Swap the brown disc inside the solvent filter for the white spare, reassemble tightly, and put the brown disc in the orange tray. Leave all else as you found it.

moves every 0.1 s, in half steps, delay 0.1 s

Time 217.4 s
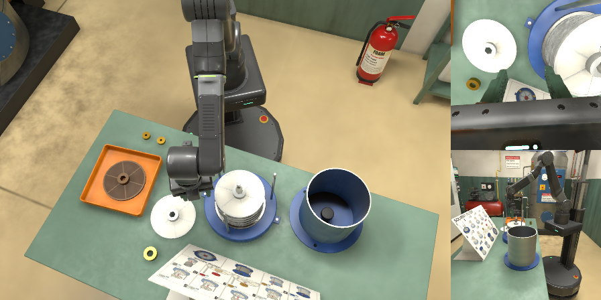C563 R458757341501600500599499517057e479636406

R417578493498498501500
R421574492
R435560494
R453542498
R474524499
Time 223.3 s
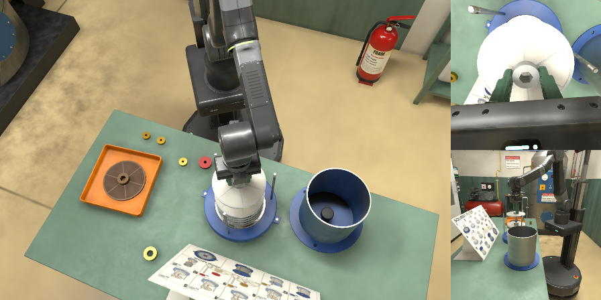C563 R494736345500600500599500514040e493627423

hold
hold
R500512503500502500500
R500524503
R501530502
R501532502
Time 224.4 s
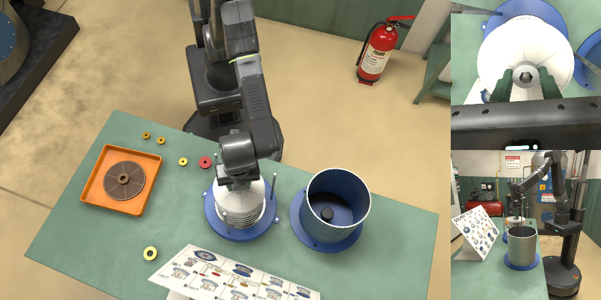C563 R494749346500600501599500514040e495631416

R501522502
R500514503
hold
hold
R500500503500500500517
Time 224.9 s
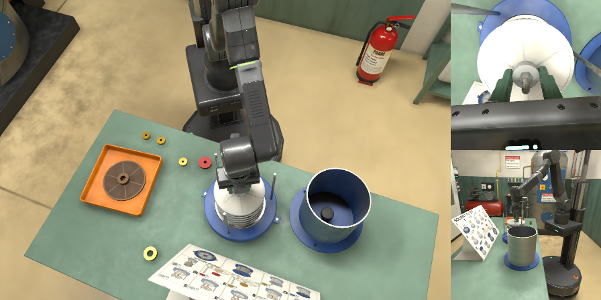C563 R494753346500600500599500514040e495632414

hold
hold
hold
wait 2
R500486500
R500462500
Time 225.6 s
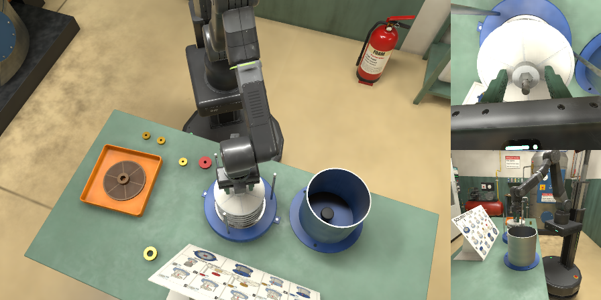C563 R494753346500600500599500514057e495632415

R500436503
R500418503500502500500
R485424494
R458448482500504500500
R433490468500506500500
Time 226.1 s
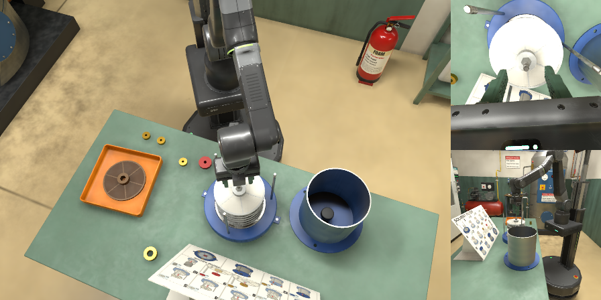C563 R492736344500600500599500512057e492628422

R416532459500506500500
R408558452500506500500
R405564452500506500500
R405564454498506501500
R405566454498506501500
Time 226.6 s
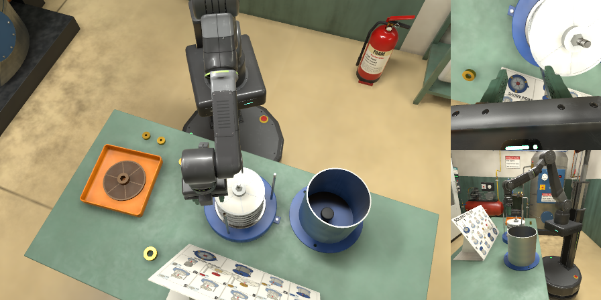C563 R468747332501600501600499507057e483637405

R406566453
R406564453500504503500
R406564453500506503500
R406564453498506501500
R408564455498506501503
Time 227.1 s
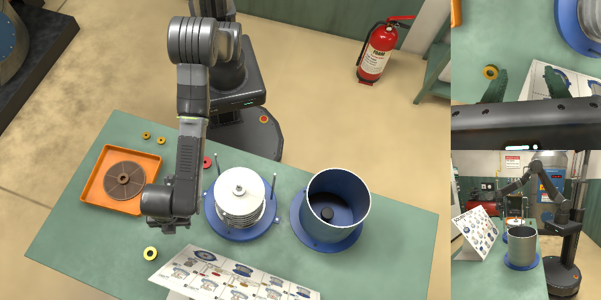C563 R442765319500600501600500502057e469654387

R412560457498506501500
R427552463
R447536473498502501500
R469520486498502501500
hold
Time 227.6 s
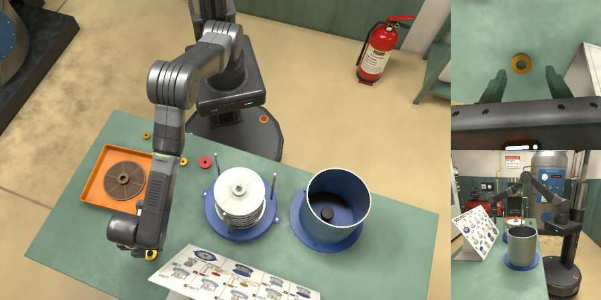C563 R423778308500600501600500498060e459670377

R500500500
hold
hold
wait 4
R504496502
hold
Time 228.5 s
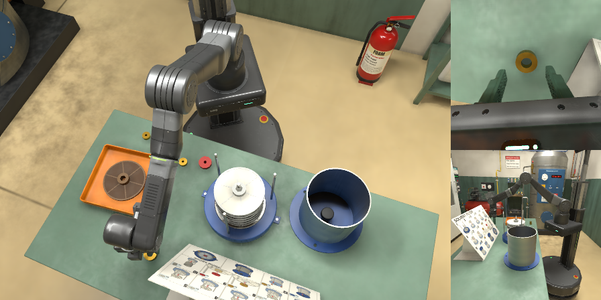C563 R422779308500600500600500498060e459670377

hold
hold
R500516503
R500536503
R502550503
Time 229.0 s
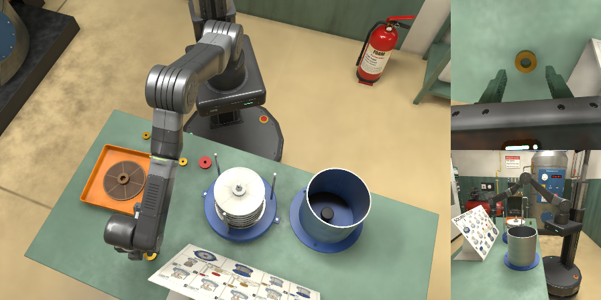C563 R422781308500600500600500498060e458672376

R502550503
R501540502
R501528502
R501512502
hold
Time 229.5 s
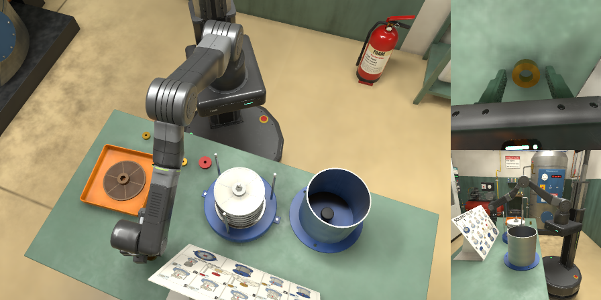C563 R422792308500600500600500498060e458677373

hold
R501498502500500500466
hold
hold
hold
hold
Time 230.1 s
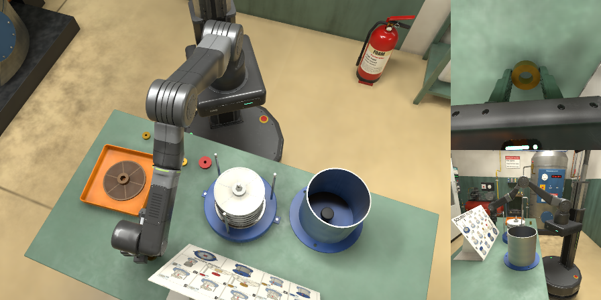C563 R422793308500600500600500498040e458677373

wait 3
R501472502
R506446505500496500500
R535426519500488500500
R567422535500482500500
R585420546500480500500
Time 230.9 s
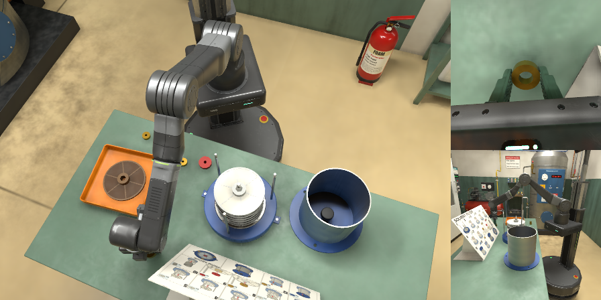C563 R427781311500600500600500503040e463665379

R593424550500478500500
R596428550500478500500
R596428550502478499500
R597428552502478499500
R597426552500478500500
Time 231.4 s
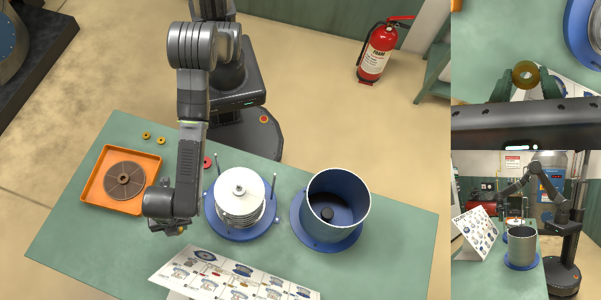C563 R452761324500600500597500524040e477644395

R596426550500478500500
R596428550502478499500
R596428550502478499500
R596428550502478499500
R596434550502476499500
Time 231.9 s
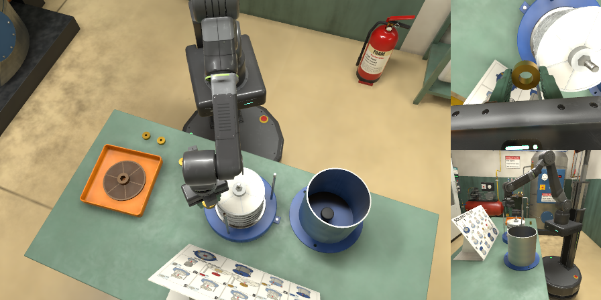C563 R478742337500600500590500543040e489631416

R588448546500476500500
R559486531500482500500
R528522514502486499500
R508524504
hold
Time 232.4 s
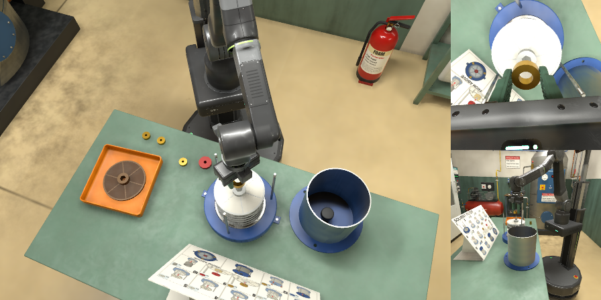C563 R494738345500600501581500558040e493628422

R500498503
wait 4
R498498501
hold
hold
hold
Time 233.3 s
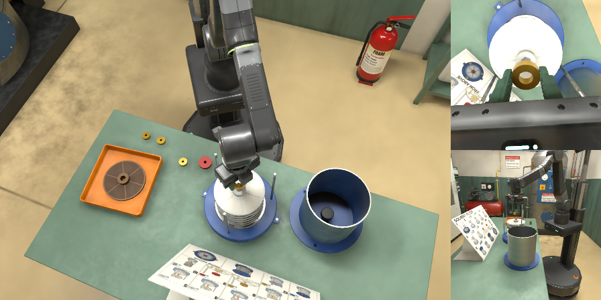C563 R494738345500600501581500558040e493628422

R500512503
R500528503
R500536503
R500534503
R500532503
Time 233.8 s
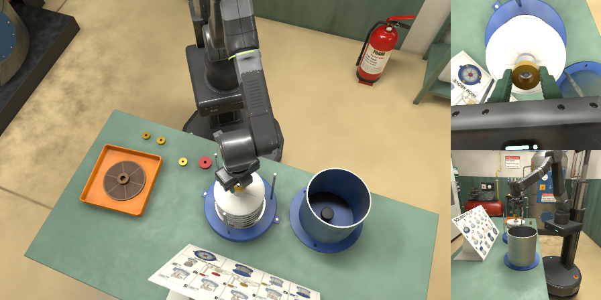C563 R494745345500600501581500558040e494630418

R500530503
R500516503
hold
R500498503
hold
R501500502500500500519
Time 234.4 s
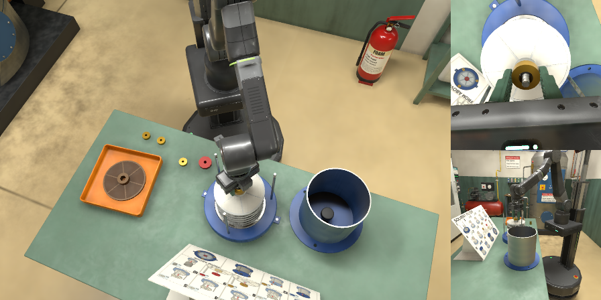C563 R494750346500600500581500558040e495631416

hold
hold
R498498501
R498494501
R500474503
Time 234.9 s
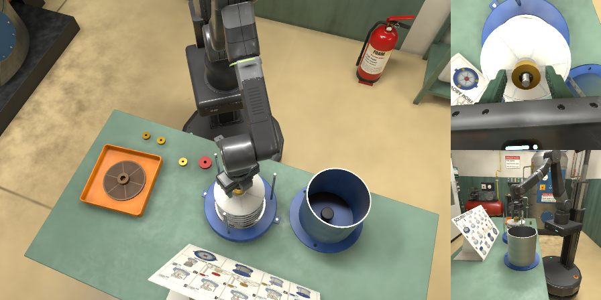C563 R494749345500600501581500558059e495631416

R500448503
R498418504497494500500
R491406512500490500500
R468432547500486500500
R443470581500484500500
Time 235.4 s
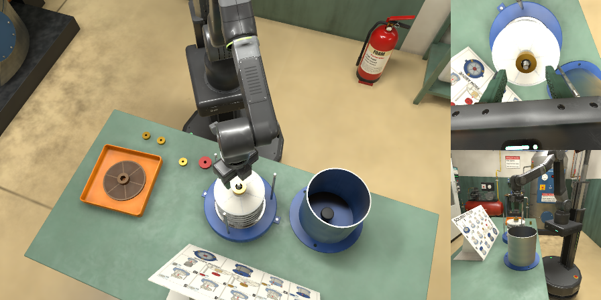C563 R491731350500600500577500564059e491625429

R428494600500482500500
R425506603500482500503
R426522601501482502500
R431540598501482502500
R442568582501480502500
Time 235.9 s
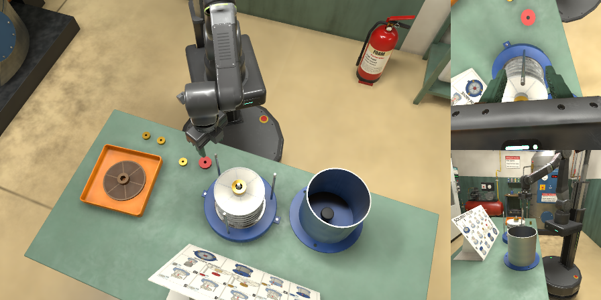C563 R471735376500600500565500576062e484620448

R456592564500478500500
R472612539501480502500
R486620521501482502500
R496622508500484500500
R500614503500486500500
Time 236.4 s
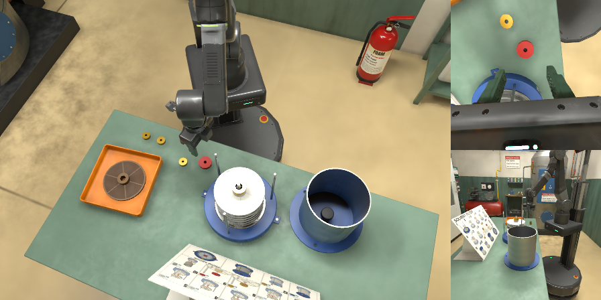C563 R464765386500600500550499586062e482625427

R500586500500488500500
R500556503498492501500
R500526503498496501500
R501508502
hold
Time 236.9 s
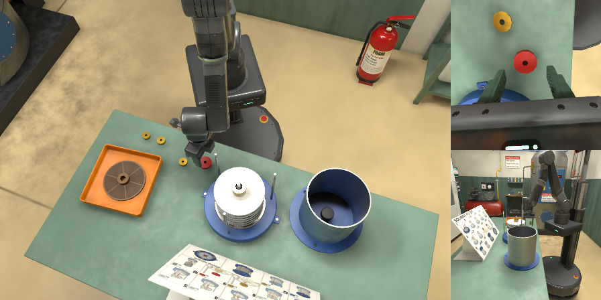C563 R464779386500600500544500590062e481633411

hold
R498518501
R498538501
R500548500
R500548500
R500540500
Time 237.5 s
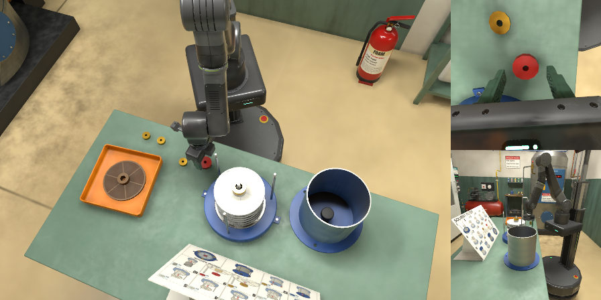C563 R464787386500600500544500590062e481640401

R500528503
R500514503
hold
hold
R501498502500500500468
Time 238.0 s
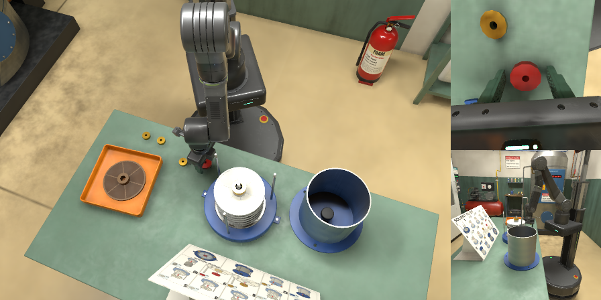C563 R464792386500600500544500590062e481643397

hold
hold
hold
hold
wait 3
R500476500
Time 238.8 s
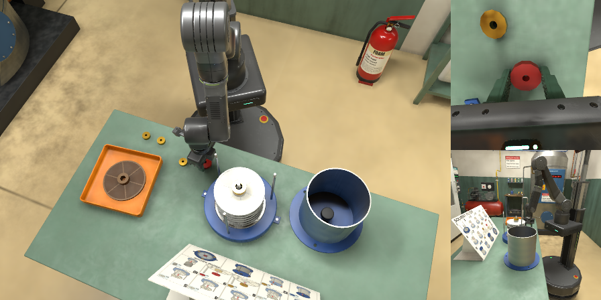C563 R464792386500600500544500590044e481643397

R500448500500494500500
R500416503500474500500
R501394502500456500500
R501382502500446500500
R501378502500444500500
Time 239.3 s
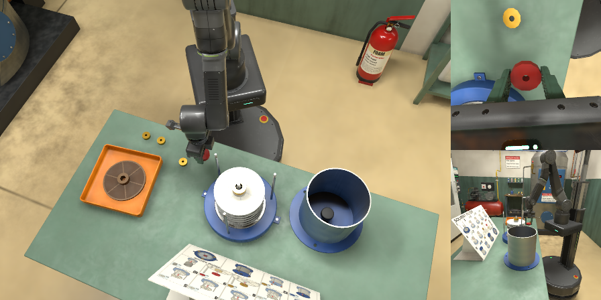C563 R464769386500600500517500598044e482627422

R501376502500442500500
R500378500500442500500
R505380494502438499500
R514382482502432499500
R533400457500426500500
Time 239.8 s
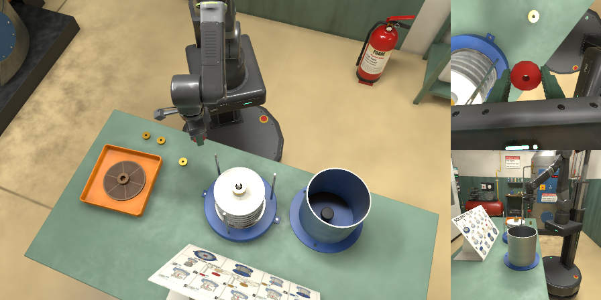C563 R465736384500600500461500592044e483619453

R549422432500420500500
R562456413501422502500
R570488404500430500500
R573508401502438499500
R572518403499442498500
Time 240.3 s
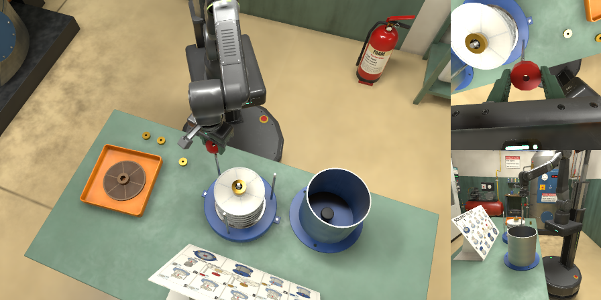C563 R481726362499600501411499547044e487621441

R568534411499442498500
R557544424499442498500
R535548453499456498500
R514544482499472498500
R502528499499486498500
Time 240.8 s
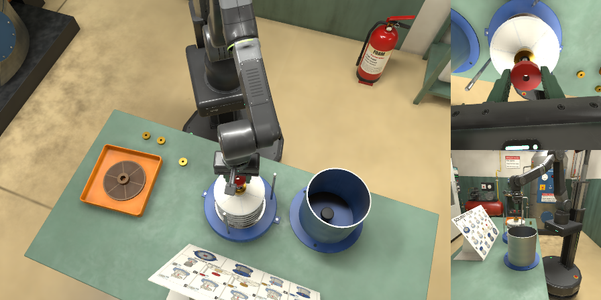C563 R494737346500600501400500504044e493627423

hold
hold
hold
R500510500
R500518500
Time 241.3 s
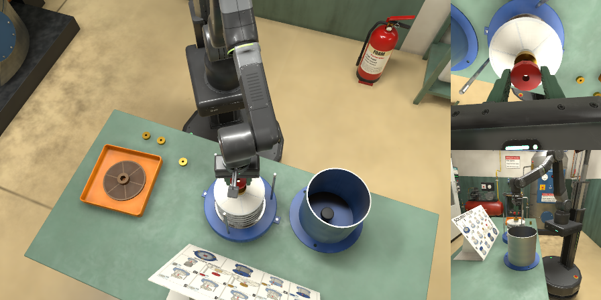C563 R494739345500600500400500502044e493628422

R500520500
R500518503
R500516503
R500514503
R500508503
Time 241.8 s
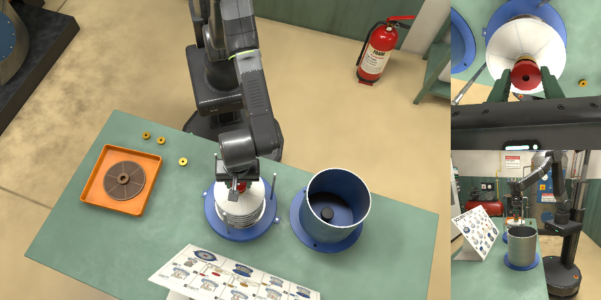C563 R494744345500600500400500502044e494629419

hold
hold
R501504502500548500500
R501504502500598500500
R501504502500618500500
R501502502500620500500
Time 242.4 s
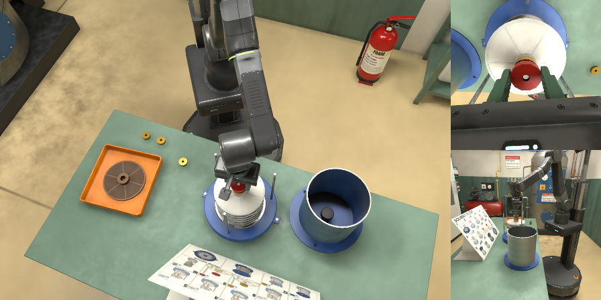C563 R494744345500600500411500546044e494629419

R501502502500620500500
R501502502500620500500
R503502500500620500500
R503502500500620500500
R503502500500620500500
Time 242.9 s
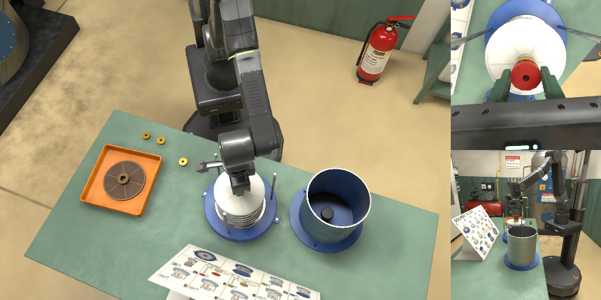C563 R493744345500600500503500600044e494629419

R502502499500620500500
R502502499500620500500
R502502499500620500500
R502502499500620500500
R502502499500622500500
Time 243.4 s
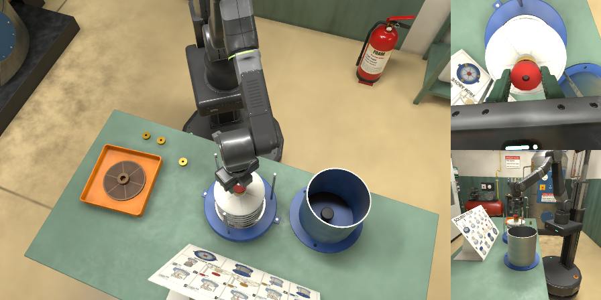C563 R494744346500600500591500542044e494629419

R502502499500622500500
R500500497500620500500
R500500497500620500500
R500500497500620500500
R499500498500620500500
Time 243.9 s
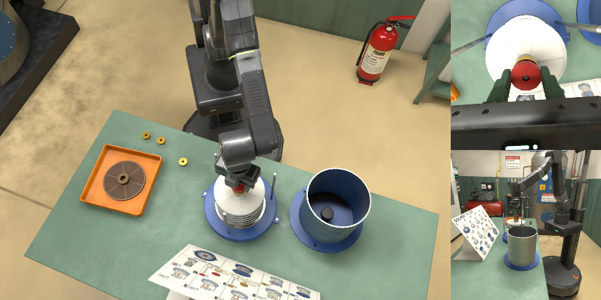C563 R494744346500600500577500436044e494629419

R499500498498620501500
R499500498498620501500
R499500498500620500500
R499500498500620500500
R499500498500620500500
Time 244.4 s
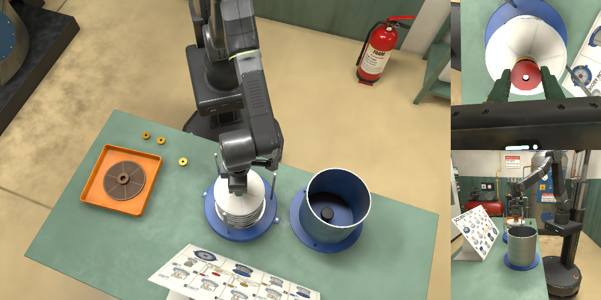C563 R494744345500600500476500403044e494629419

R498500501500620500500
R498500501500612500514
R498500501500570500513
R498500501500524500500
R498500501500504500500
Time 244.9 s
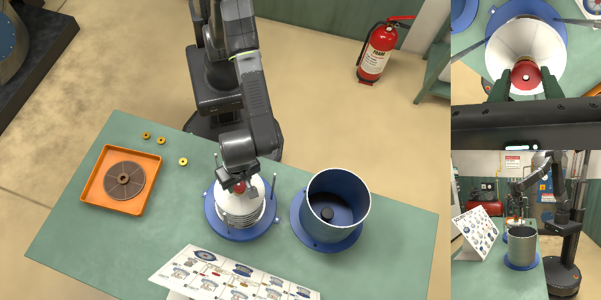C563 R494744345500600500410500456045e494629419

hold
R501498502
R501498502500492500500
R500498503500450500500
R499498506500406500500
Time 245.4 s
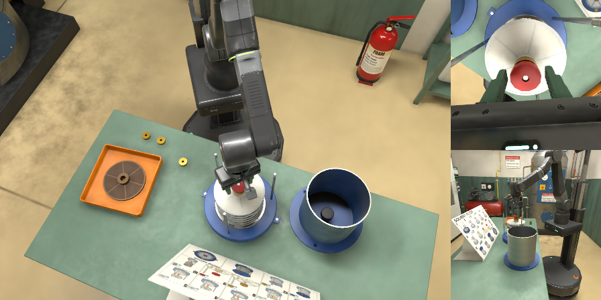C563 R494744345500600500413500450057e494629419

R499498506500386500500
R500498503500382500500
R500500500500382500500
R501500502500382500500
R500498503500382500500
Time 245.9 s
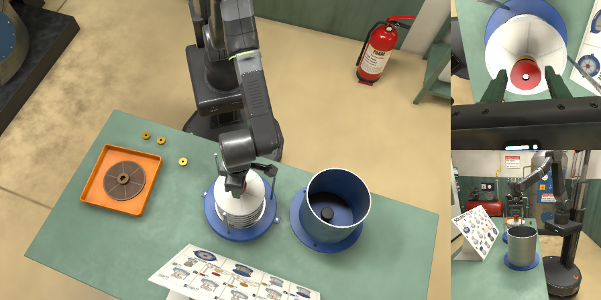C563 R494744345500600500502500400057e494629419

R500498503500382500500
R500498503500382500500
R500498503500382500500
R498498501500382500500
R498500501502382499500
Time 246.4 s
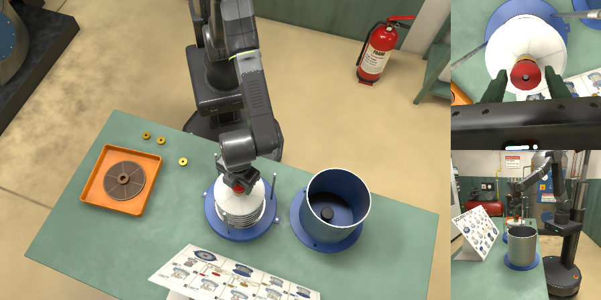C563 R494744346500600500591500458057e494629419

R501500502502382499500
R501498502500382500500
R500498503500382500500
R500498503500382500500
R500500503500382500500
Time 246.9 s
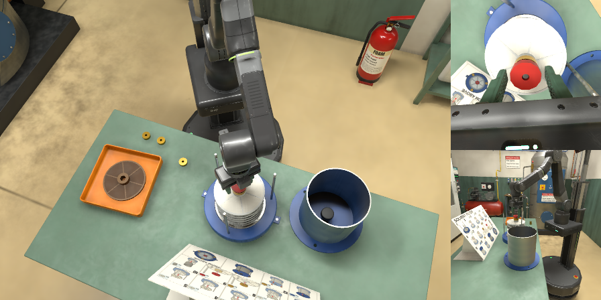C563 R494744345500600501578500563057e494629419

R500500503500382500500
R500498503500382500500
R498498501499382498500
R500498503499382498500
R500498503500382500500
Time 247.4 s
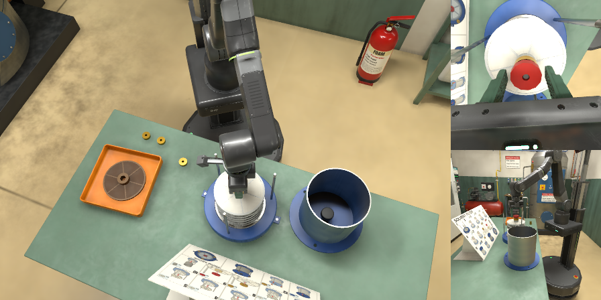C563 R494744345500600500478500598057e494629419

R501498502500382500500
R500500500500382500475
R498500501500382500500
R500498503500390500500
R500498503499432498500
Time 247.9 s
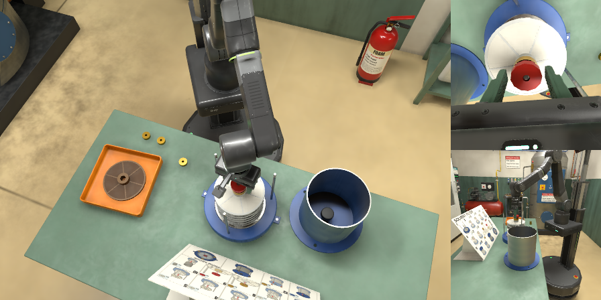C563 R494744345500600500403499525051e494629419

R500498503499476498500
hold
hold
hold
hold
R500498503500550500500
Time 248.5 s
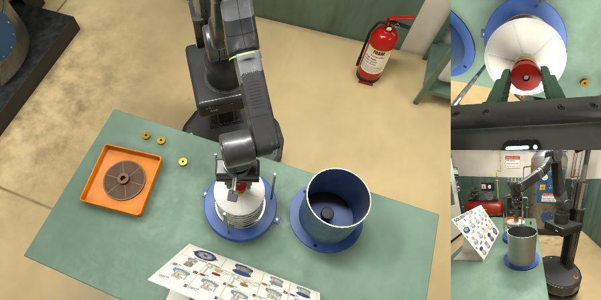C563 R494744345500600500400500505045e494629419

R500498503500598500500
R500498503500616500500
R500498503500618500500
R501498502500618500500
R501498502500618500500
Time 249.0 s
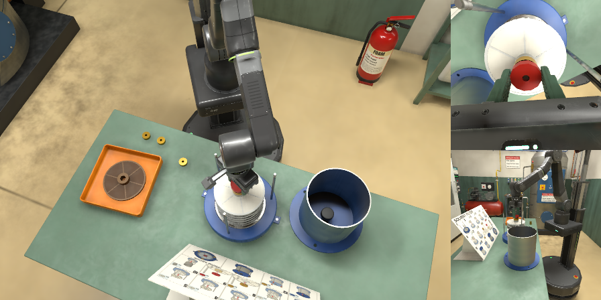C563 R494744345500600500452500588045e494629419

R501498502500618500500
R501498502500618500500
R501498502498618501500
R501498502500618500500
R501498502500618500500
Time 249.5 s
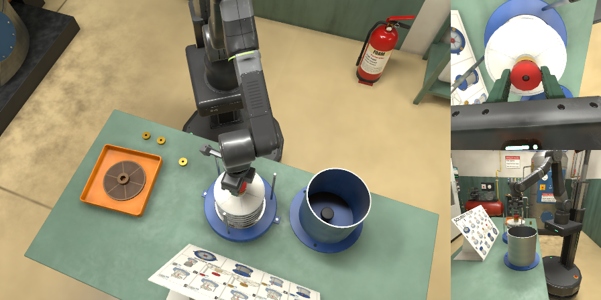C563 R494745346500600500557499582045e494629419

R501498502500620500500
R501498502500620500500
R500498500500618500500
R500498500500618500500
R500498500500618500500
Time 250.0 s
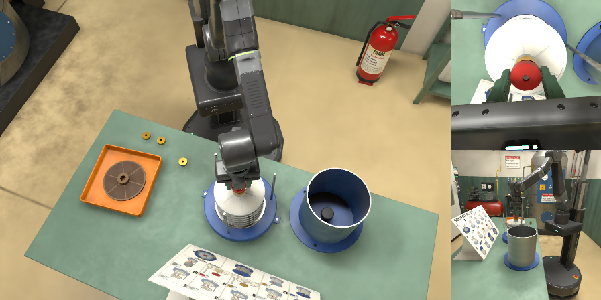C563 R494745346501600500599499484045e494629419

R500498500500618500500
R500498500501618502500
R500498500501618502500
R500498500500618500500
R498498501500618500500
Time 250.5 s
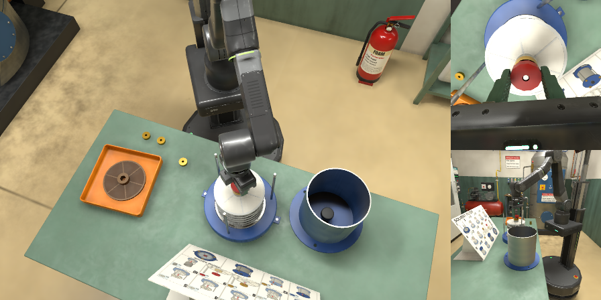C563 R494745345500600500530500405045e494629419

R498498501501618502500
R498498501501618502500
R498498501500618500500
R500498503500618500500
R500498503500610500514
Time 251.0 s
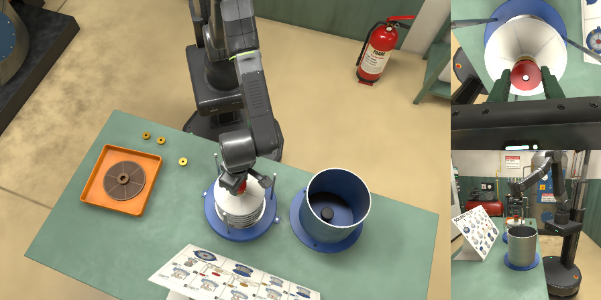C563 R494745345500600500428500431045e494629419

R500498503500570500512
R500498503500526500500
hold
R500498503500492500500
R500498503500450500500
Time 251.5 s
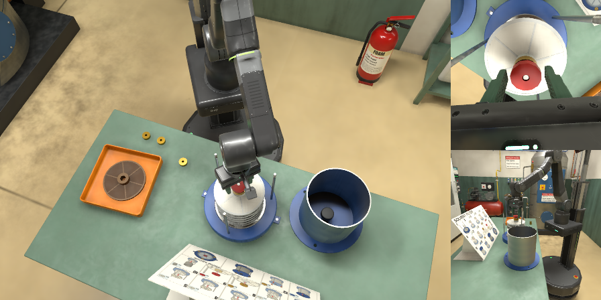C563 R494745345500600500411500454057e494629419

R500498503500406500500
R500500503500386500500
R500500500500382500500
R500498500500382500500
R500498503502382499500
